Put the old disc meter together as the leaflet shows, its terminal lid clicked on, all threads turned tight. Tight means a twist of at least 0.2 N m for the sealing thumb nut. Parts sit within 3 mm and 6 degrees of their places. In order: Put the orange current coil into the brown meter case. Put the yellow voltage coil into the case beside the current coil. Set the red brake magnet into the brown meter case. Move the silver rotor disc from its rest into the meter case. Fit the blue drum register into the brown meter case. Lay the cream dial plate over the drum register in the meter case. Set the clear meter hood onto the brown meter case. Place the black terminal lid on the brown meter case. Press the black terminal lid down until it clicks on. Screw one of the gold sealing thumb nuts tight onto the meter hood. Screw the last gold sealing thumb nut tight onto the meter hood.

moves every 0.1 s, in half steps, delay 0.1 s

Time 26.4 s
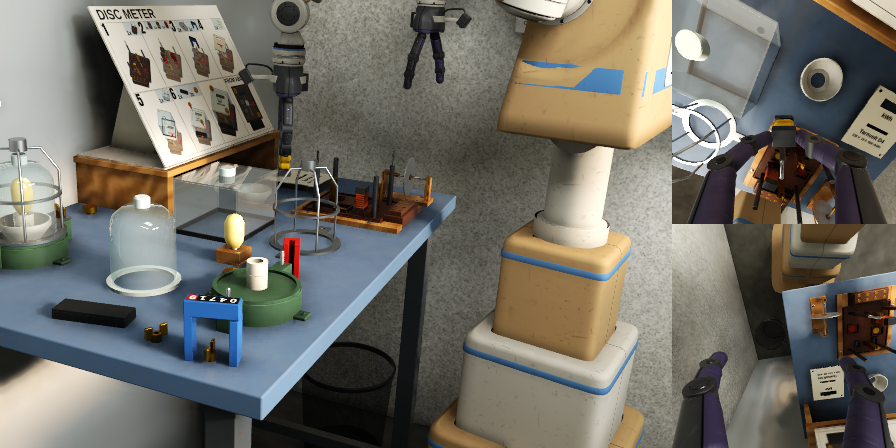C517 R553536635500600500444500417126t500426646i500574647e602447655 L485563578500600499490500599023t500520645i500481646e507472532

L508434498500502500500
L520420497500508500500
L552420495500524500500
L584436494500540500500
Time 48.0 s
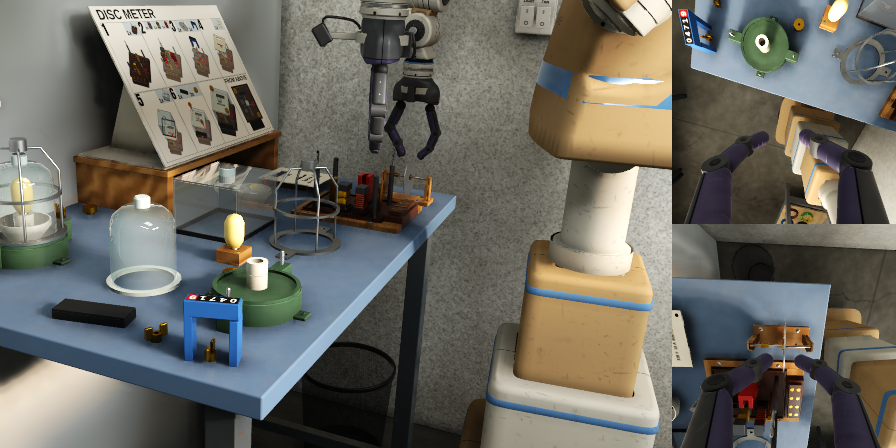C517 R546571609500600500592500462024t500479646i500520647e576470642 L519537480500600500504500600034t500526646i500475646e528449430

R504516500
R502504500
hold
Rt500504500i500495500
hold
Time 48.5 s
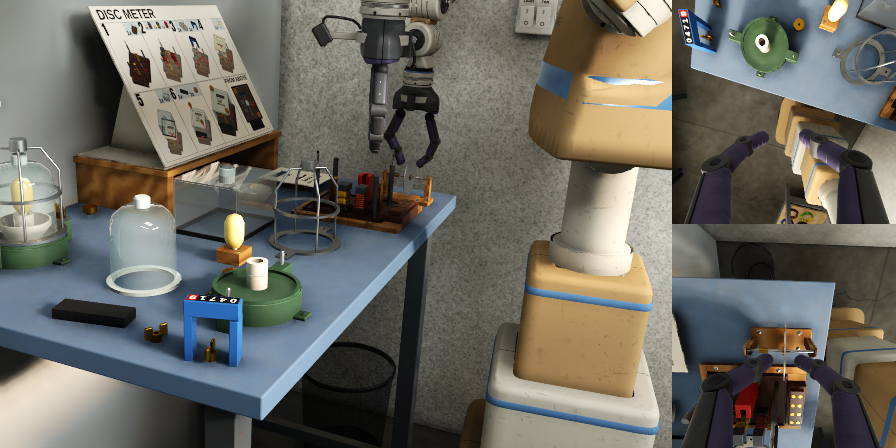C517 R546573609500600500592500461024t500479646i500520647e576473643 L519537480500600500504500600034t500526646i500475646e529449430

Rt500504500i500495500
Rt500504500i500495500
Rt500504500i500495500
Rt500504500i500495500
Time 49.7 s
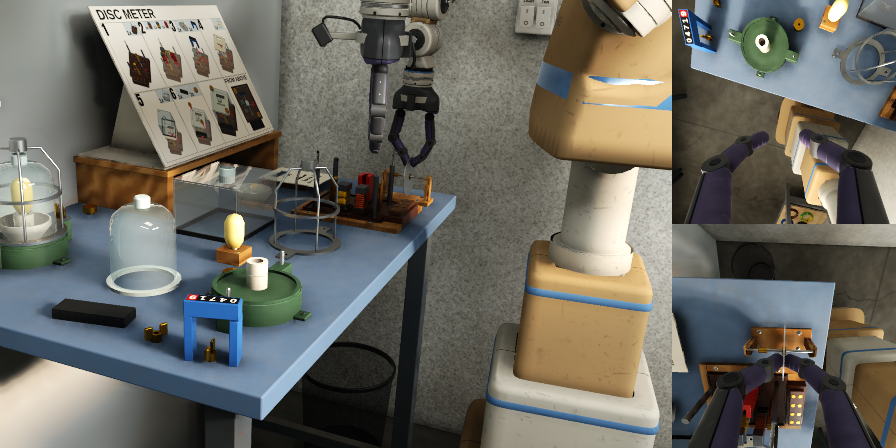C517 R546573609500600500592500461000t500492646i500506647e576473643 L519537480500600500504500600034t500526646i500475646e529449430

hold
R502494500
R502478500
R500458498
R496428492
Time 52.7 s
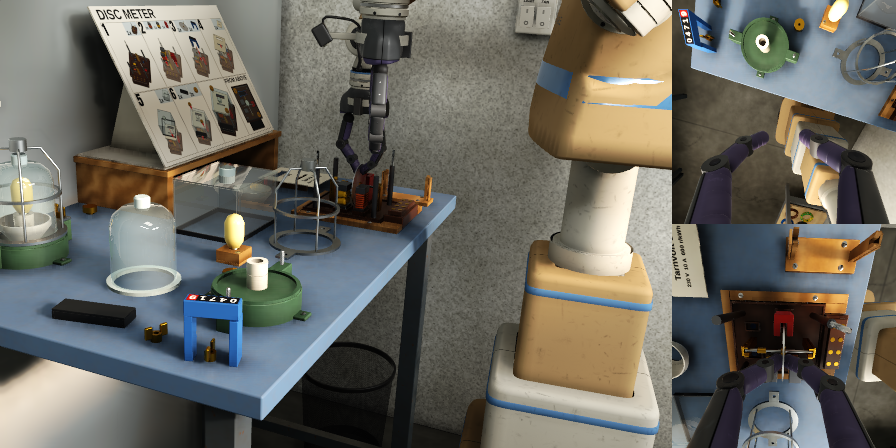C517 R520572583501600500592499461000t500493646i500505646e557475613 L519537480500600500504500600034t500526646i500475646e529449430

Rt500509496i500486494
Rt500503499i500495498
Rt500499500i500501500
Rt500497500i500503500
Rt500495500i500505500
Rt500492500i500510500
Rt500495500i500508500
Ri500505500
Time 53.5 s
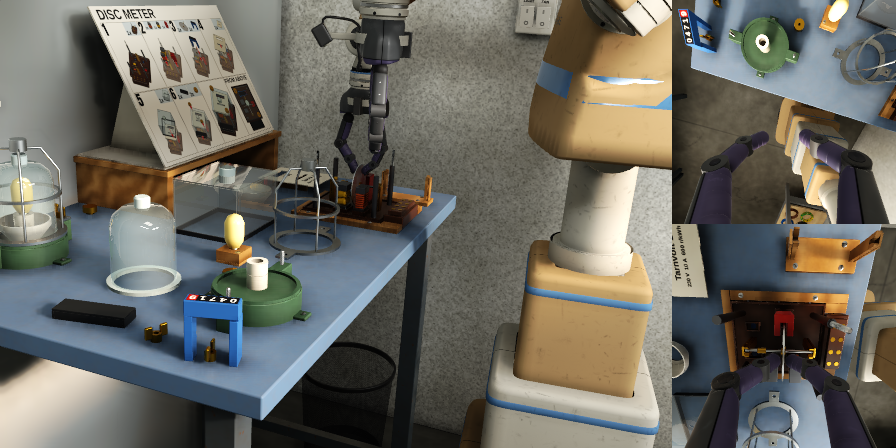C517 R520572583501600500592499461008t500486646i500511647e557475613 L519537480500600500504500600034t500526646i500475646e529449430

Ri500501500
hold
hold
R502480502 L498500494500488500500t500499500i500502500
R506460502 L491502488500474500500t500494499i500508498
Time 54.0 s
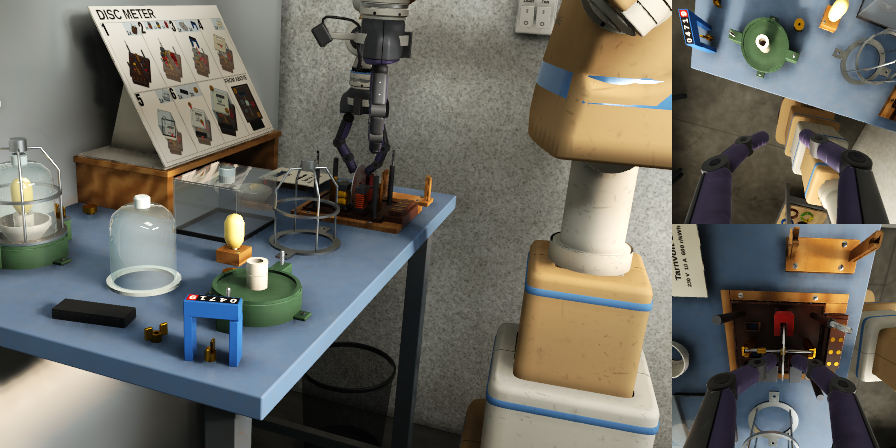C517 R520572583501600500592499461015t500484646i500516647e557475613 L518537480500600500504500600034t500526646i500475646e529449430

R516434509500498500500 L481506479500456500500t500498500i500503500
R533418518500496500500 L472510471500442500500t500493499i500509498
R560416539500492500500 L466512466500428500500t500501501i500497502
R585426554500490500500e560442575 L466514462500422502500i500497501
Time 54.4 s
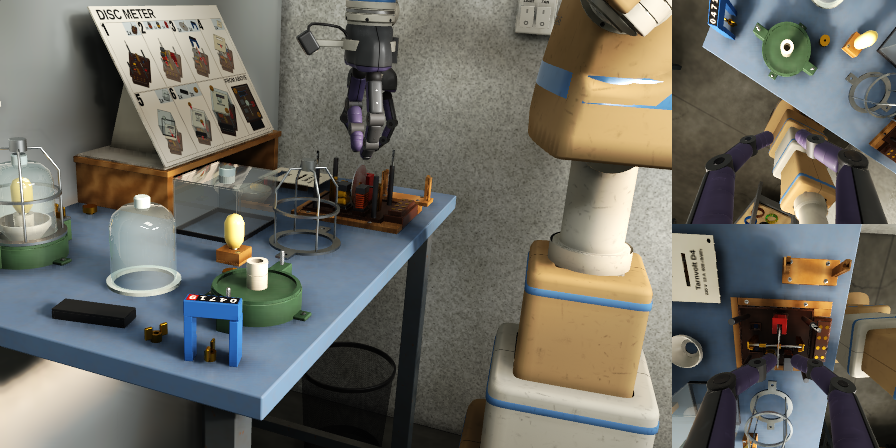C517 R526556587500600500593500464015t500484646i500516647e563464621 L512540474501600501463500593022t500520645i500482645e528453425

R597434561500488500500e572446578 L464514462498420502500
R597434561500488498500 L464514462498420502500
R591438557500488498500 L462514462498418500500t500501500i500499500e499514486
R581444550500490498500 L462514460500418500500
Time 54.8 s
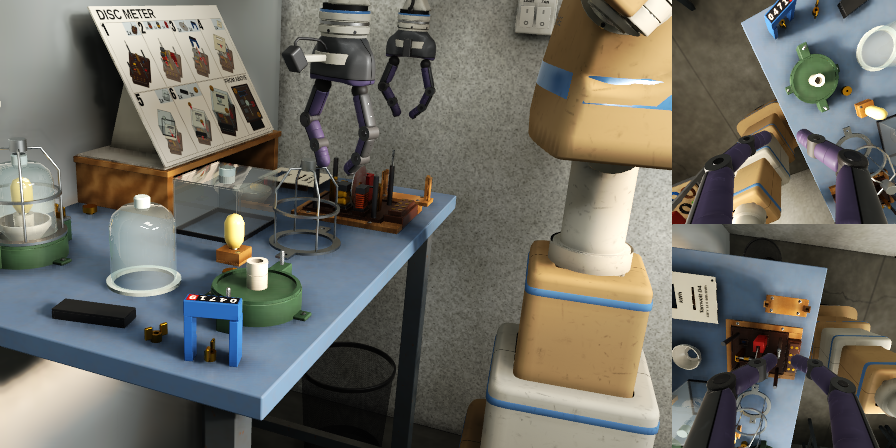C517 R544543599499600500596501472015t500484646i500516647e579454637 L505543466500600500419500558029t500523646i500478646e529458421

R562458539500492498500 L460514460500418502500
R541472524 L462514460498420502500
R523486511 L462514460498422502500
L462514460500420500500
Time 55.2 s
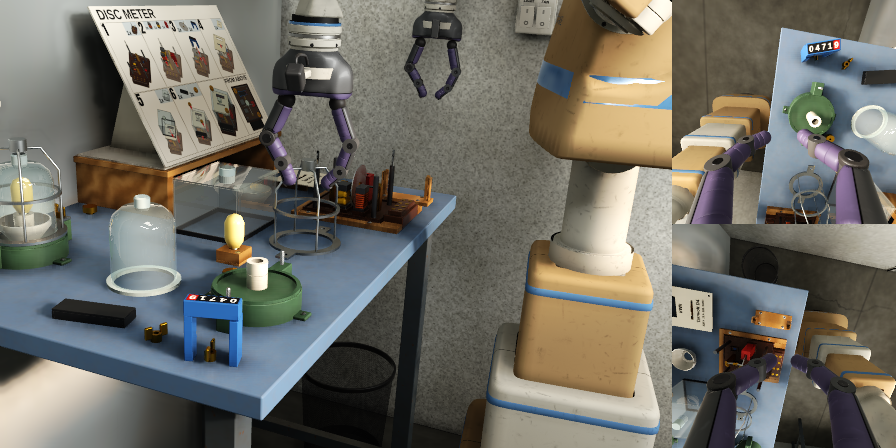C517 R553537605499600500597501475015t500484646i500515647e588451643 L497546459500600500401500512030t500524646i500477646e529461419

L462514458500418502500
L462514460500418502500e494512502
R504498502500498500500 L464514462498420502500
L464512462498420500500
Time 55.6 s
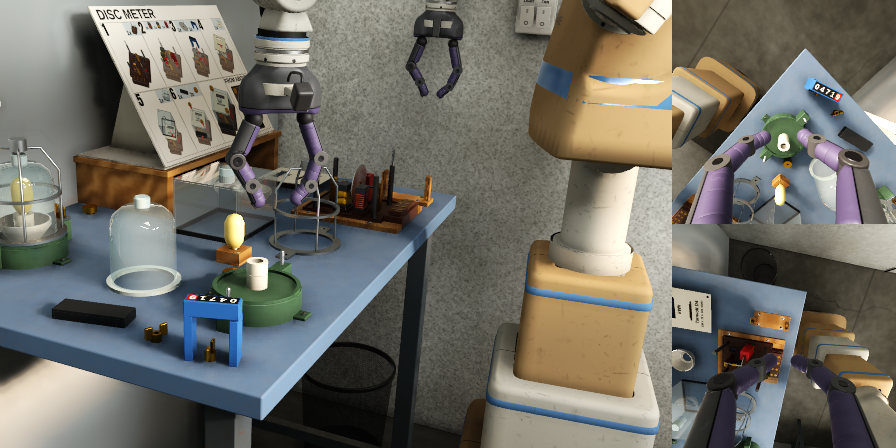C517 R554537605500600500597500475015t500484646i500515647e588451643 L488551449500600500414500449030t500524646i500477646e528465417

R502498502500500500500 L464514462500420500500
L462514460500420502500
L462514462498422502500
L464516462498422502500
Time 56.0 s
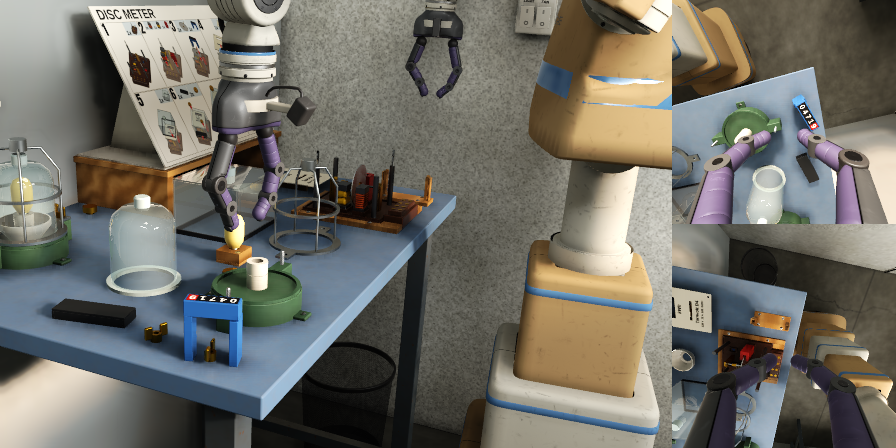C517 R553537605500600500597500475015t500484646i500515647e588451643 L480553442500600500449500414030t500524646i500477646e526468418

L468528468500430502500
L475540473500442502500
L487544485500466500500
L496540494
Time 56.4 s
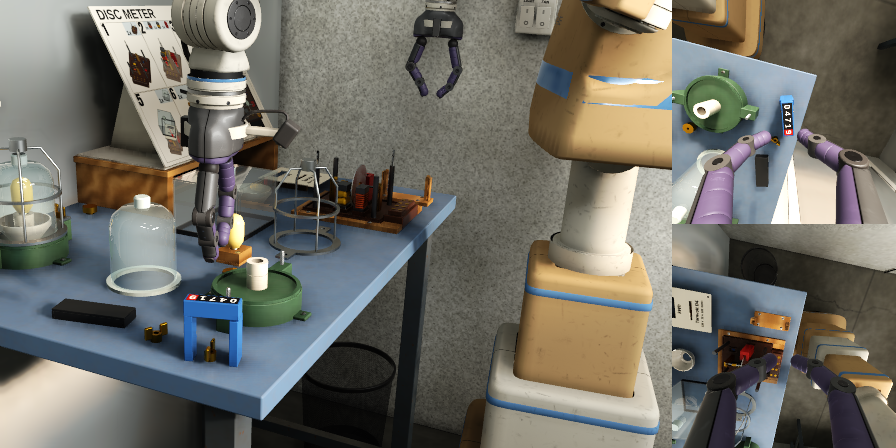C517 R553537605500600500597500475015t500484646i500515647e588451643 L474561436500600500493500400030t500524646i500477646e523473421

L502522500
L504506502
hold
hold
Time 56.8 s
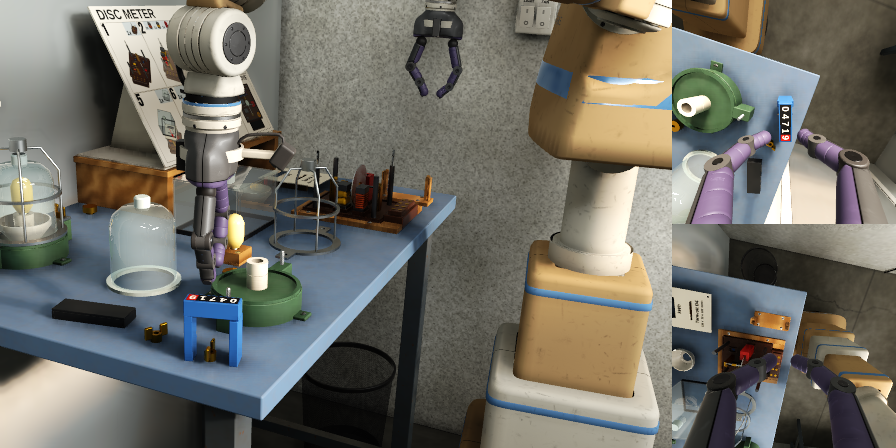C517 R553537605500600500597500475015t500484646i500515647e588451643 L474565435500600500495500400030t500524646i500477646e523477421

hold
hold
hold
L504496502
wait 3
L504510500500502502500
L504524498500504502500
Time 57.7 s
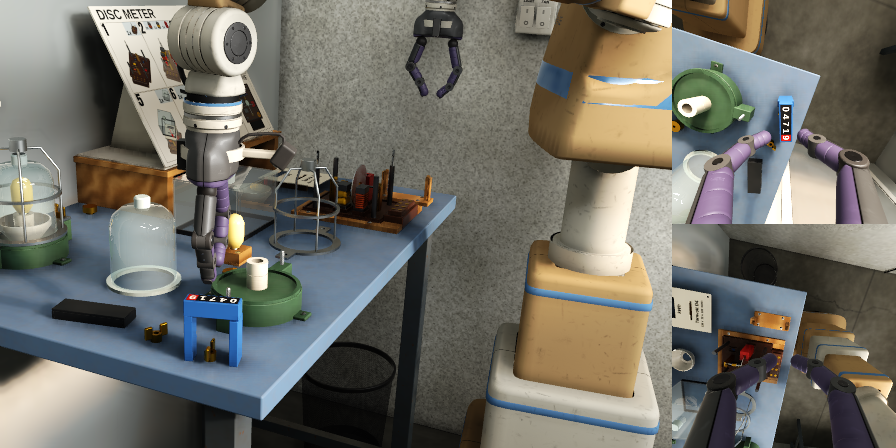C517 R553537605500600500597500475015t500484646i500515647e588451643 L474566436500600500494500400030t500524646i500477646e523477421

L504536498500504500500
L502538498500504500500
L502536500
L504528500
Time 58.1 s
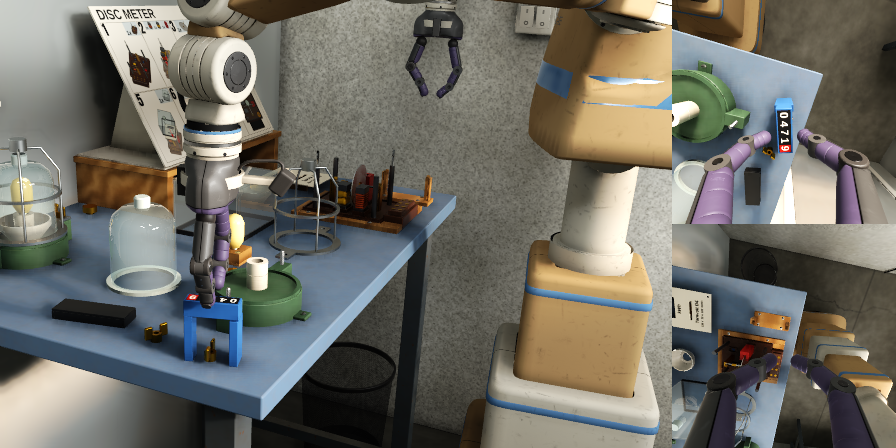C517 R553537605500600500597500475015t500484646i500515647e588451643 L474574435500600500492500400030t500524646i500477646e522482422

R504498500 L504514500
hold
L502498502
Lt500494500i500506500
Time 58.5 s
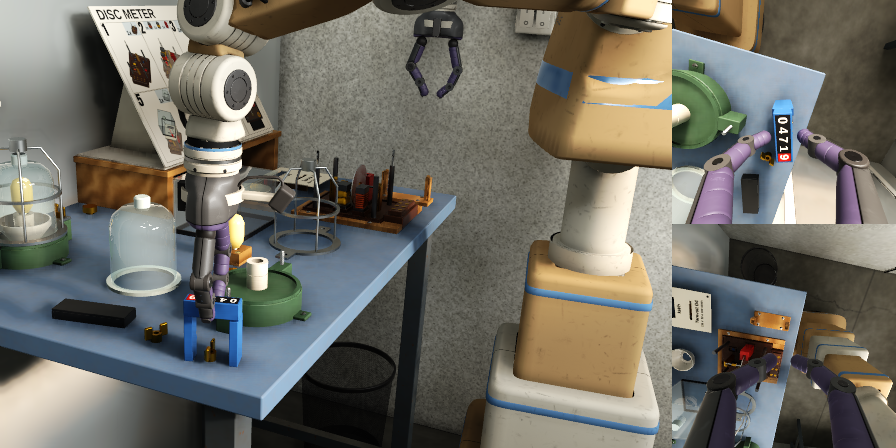C517 R554537605500600500597500475015t500484646i500515647e588451643 L474576435500600500492500400030t500524646i500477646e522483422

Lt500498500i500502500
Lt500494498i500508498
Lt500495500i500505500
hold
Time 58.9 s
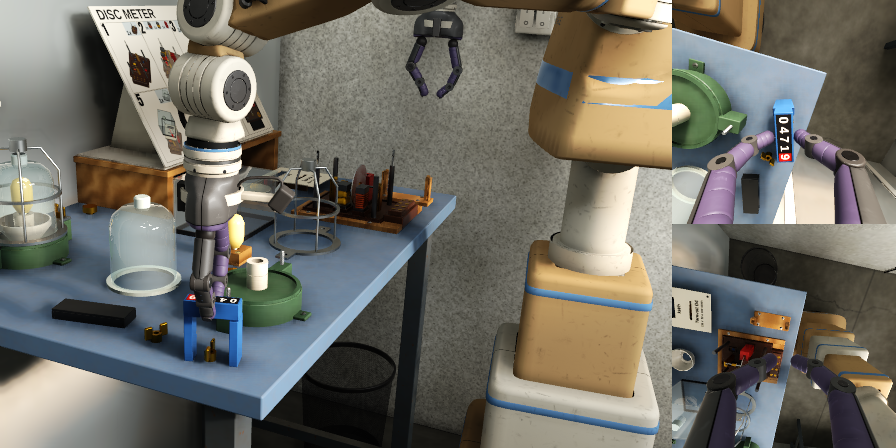C517 R553537605500600500597500475015t500484646i500515647e588451643 L473576435500600500492500400018t500518645i500483646e522483422

Lt500501500i500501500
Lt500496497i500509496
Lt500490495i500515493
Lt500488495i500516493
Lt500488496i500516494
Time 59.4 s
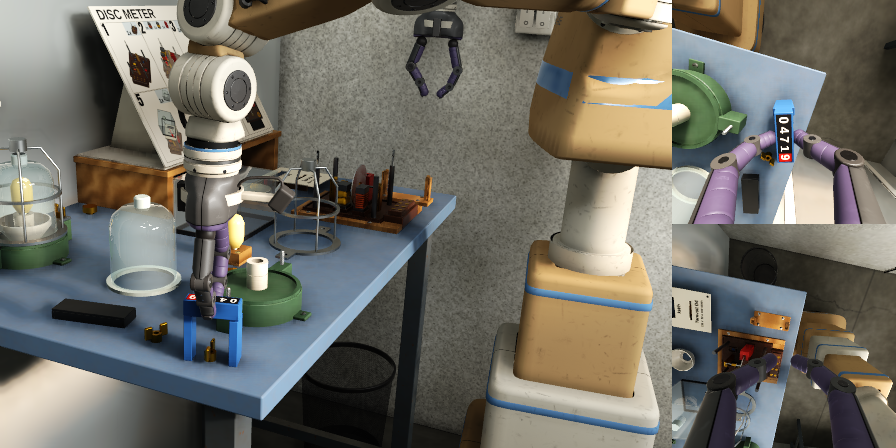C517 R553537605500600500597500475015t500484646i500515647e588451643 L473576435500600500492500400015t500517645i500485645e522483422

hold
hold
R501498482500492500500 L504478500e498484504
R496498458500486500500 L506456502
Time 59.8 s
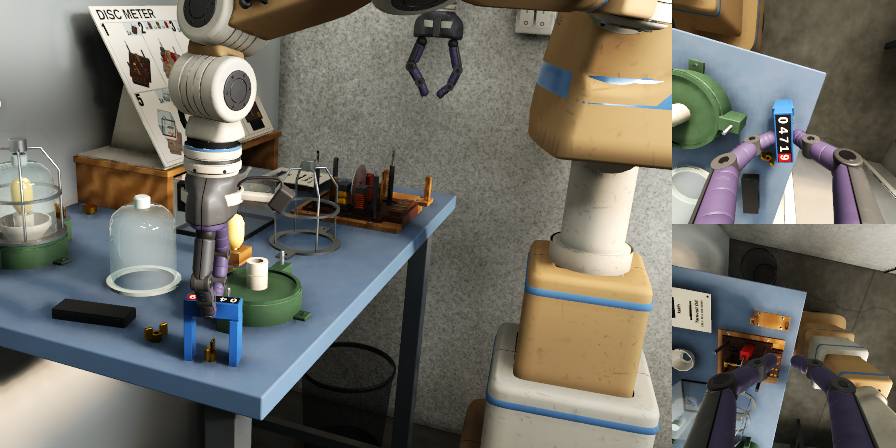C517 R553537605500600500597500475015t500484646i500515647e588451643 L473576435500600500492500400015t500516645i500485646e522483422

R492498430500476500500 L511426509500504500500
R490498416500472500500 L521410521500510500500
R492498422500472500500 L542408546500524500500
R495498444498480500500 L566422569500536498500e516448493
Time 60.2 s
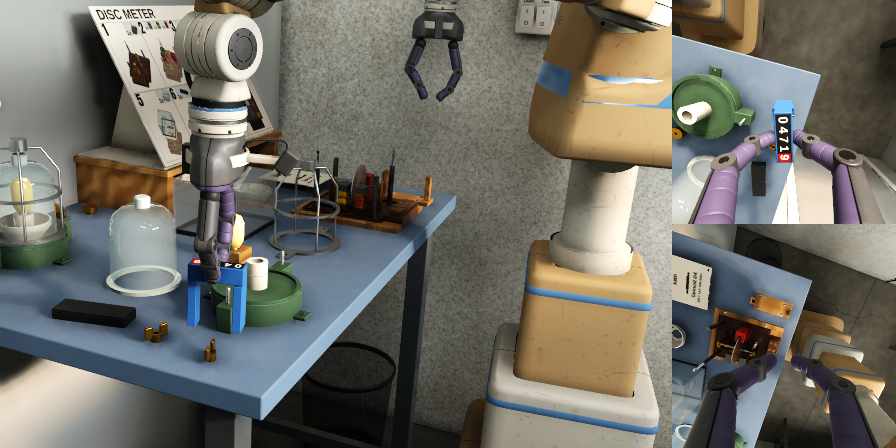C517 R551537590500600501600500492015t500484646i500515647e578448632 L476562438499600500487500401015t500516645i500485646e525473418

R501498472498490502500 L579428586500544498500e514442503
R504498494 L581430588500544498500e511442513
L576434582500542498500e509444520
L568444571500536496500e503454526
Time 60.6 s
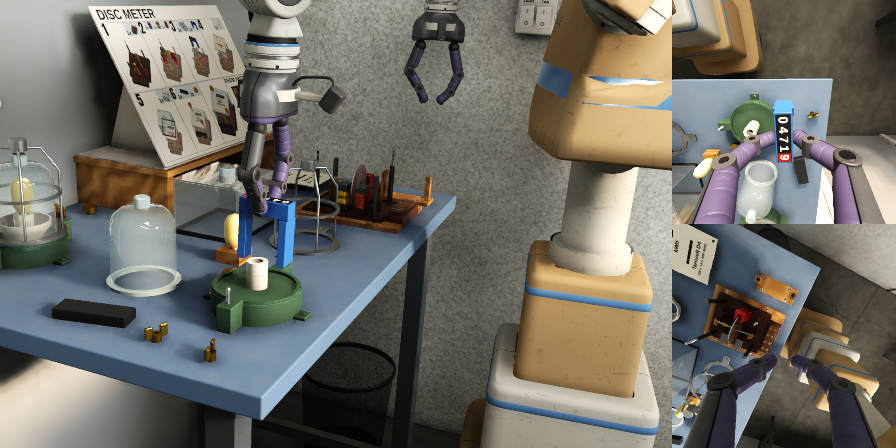C517 R551537585500600500600500499015t500484646i500515647e576448629 L491548454499600500459500409015t500516645i500485646e528461419

L551458551500528496500e501462526
L534470536500520498500e503468522
L519484519e501482514
Le498494508
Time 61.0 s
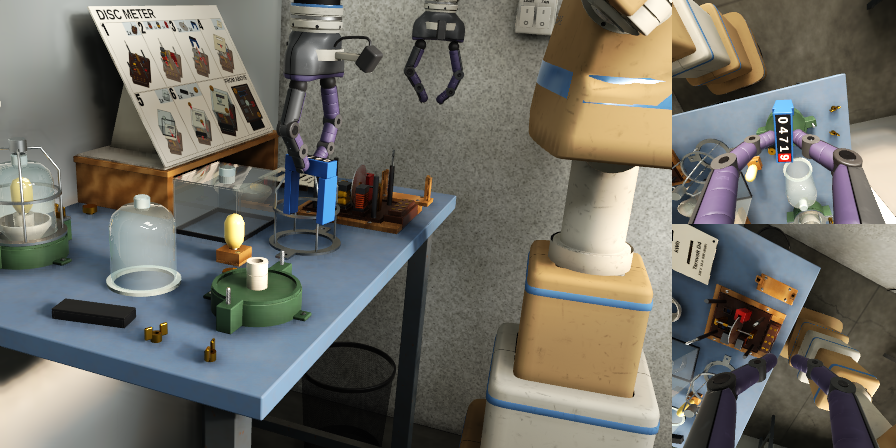C517 R551537585500600500600500499015t500484646i500515647e576448629 L499540464500600500443500418015t500516645i500485646e529455422

L504496502502500498500
hold
hold
hold
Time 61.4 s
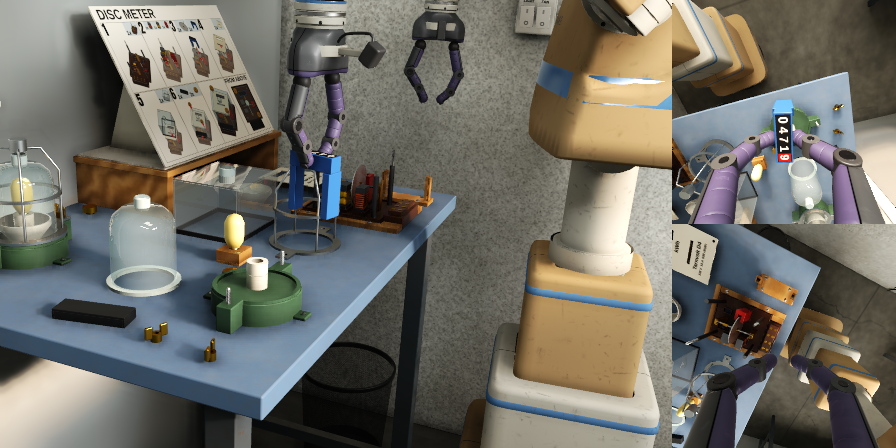C517 R551537585500600500600500499015t500484646i500515647e576448629 L500540464501600500443501418015t500516645i500485646e530455422

B501500494
B504500484
B507499472
B510499461
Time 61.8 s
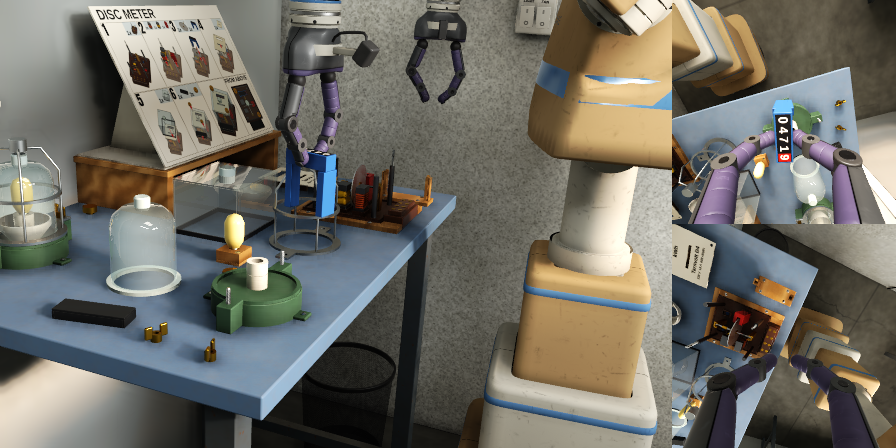C517 R552537586500600500600500496015t500484646i500515647e577448630 L497540467501600501441501420015t500516645i500485646e527455424

B512499450
B514498441
B516497432
B518497426
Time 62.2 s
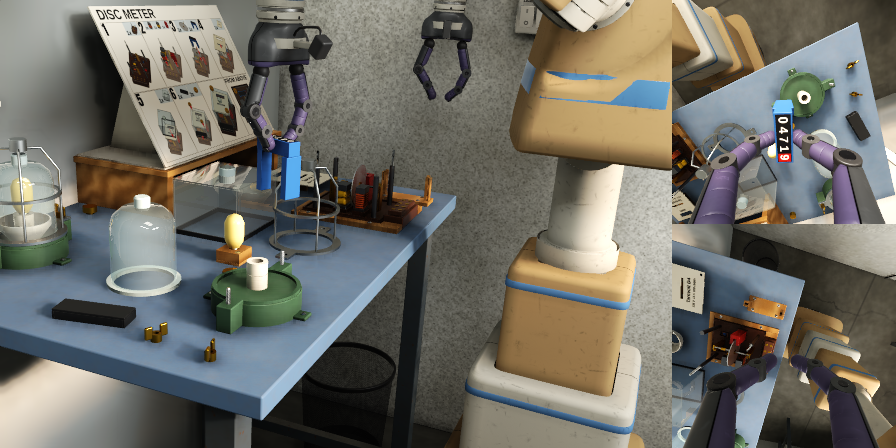C517 R558537599500600500598500479015t500484646i500515647e592448637 L484540491501600500427501431015t500516645i500485646e505455444

B519498421
B520497418
B520497417
B521497416
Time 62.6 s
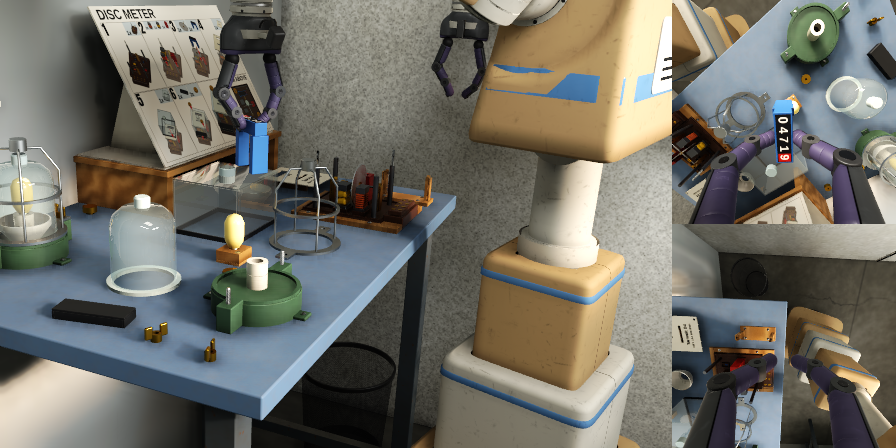C517 R570537612500600500590500457015t500484646i500515647e612448642 L473540524501600500414501450015t500516645i500485646e482455474

B519497421
B519497423
B517497430
B515498437
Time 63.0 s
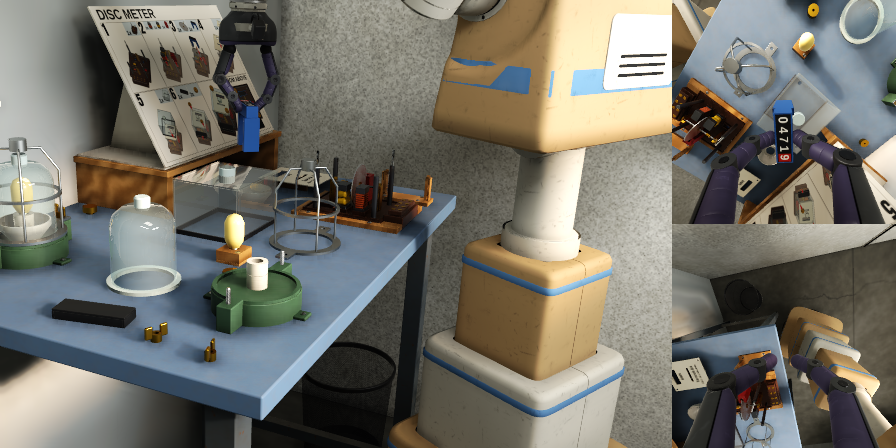C517 R582537622500600500580500440015t500484646i500515647e627448643 L470540554501600500405501467015t500516645i500485646e471455499

B513498445
B511499456
B508499466
B505500478
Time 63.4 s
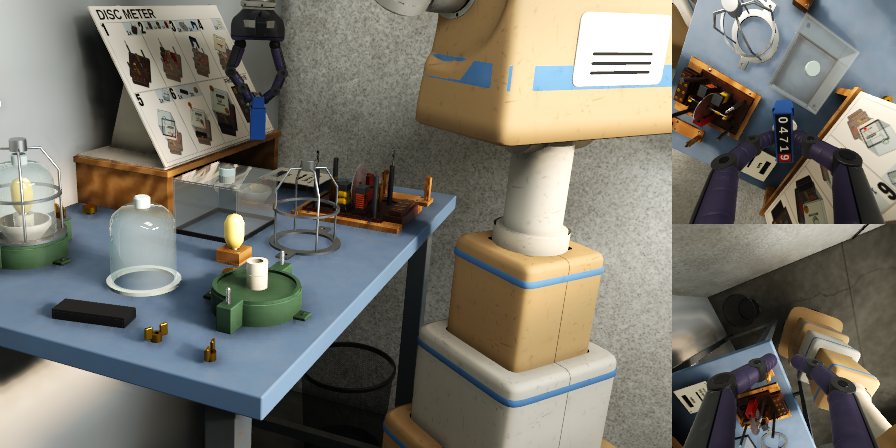C517 R593537627500600500571500429015t500484646i500515647e641448641 L472540577501600499402501482015t500516645i500485646e464455524

B502500489
hold
hold
hold
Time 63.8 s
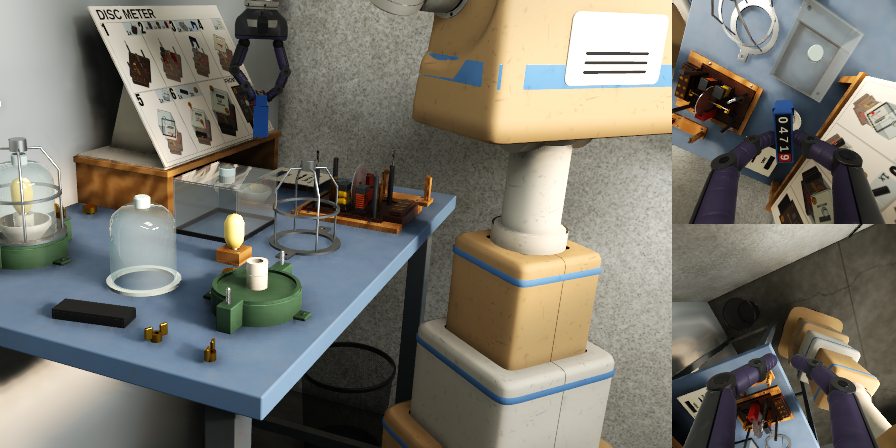C517 R595537628500600500568500427015t500484646i500515647e645448640 L473540581501600500401501485015t500516645i500485646e463455530

hold
L508482502500502500500
L518466501500506500500
L550464507500520500500
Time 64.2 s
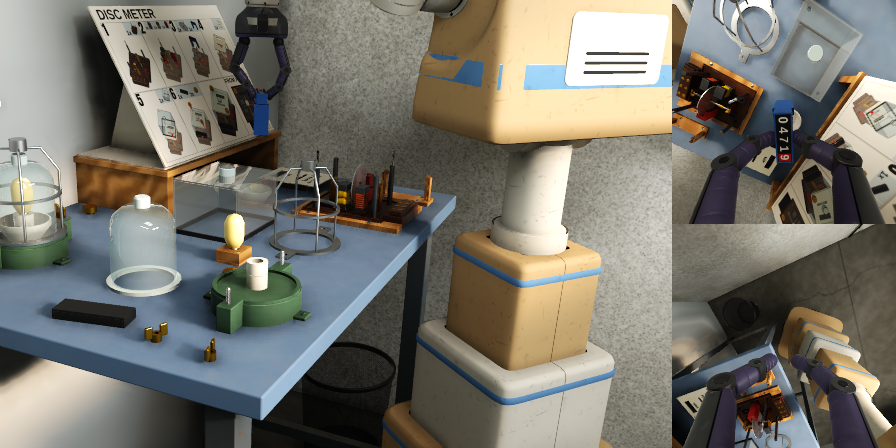C517 R595537628500600500568500427015t500484646i500515647e645448640 L474537581501600500401501486015t500516645i500485646e463453530

L583472516500536500500
L609484522500548500500
L621496524500550500500e541476564
L615524522500548500500
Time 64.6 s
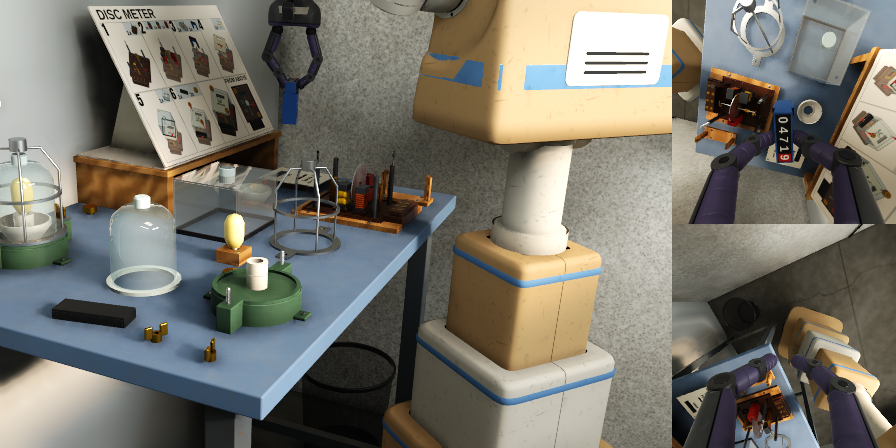C517 R595537628500600500569500427015t500484646i500515647e644448640 L493534585500600500401500516015t500516645i500485646e470448539

L599554519500542498500
L569590512500530498500
L536610506500516498500
L512610499
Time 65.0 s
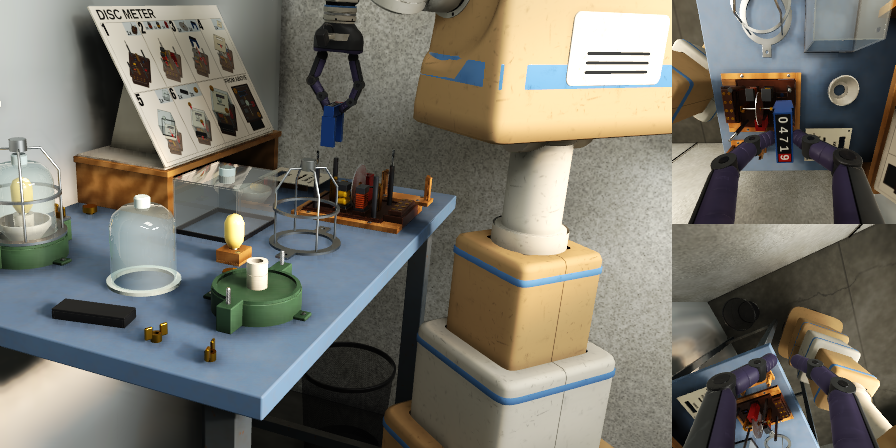C517 R595537628500600500569500427015t500484646i500515647e644448640 L508550589500600499407501537015t500516645i500485646e475456554

L502602496e498566536
L500574496502500500500
L500548496
L500522498
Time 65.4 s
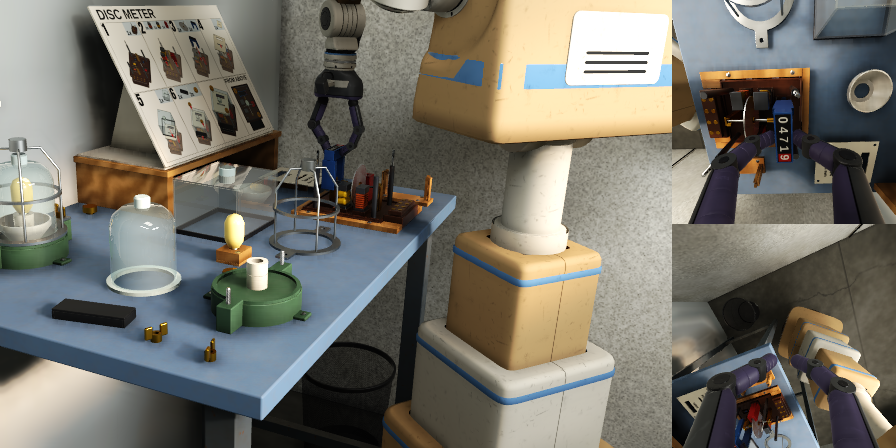C517 R595537628500600500569500427015t500484646i500515647e645448640 L508567588500600499407501537015t500516645i500485646e474466560

hold
hold
hold
hold
hold
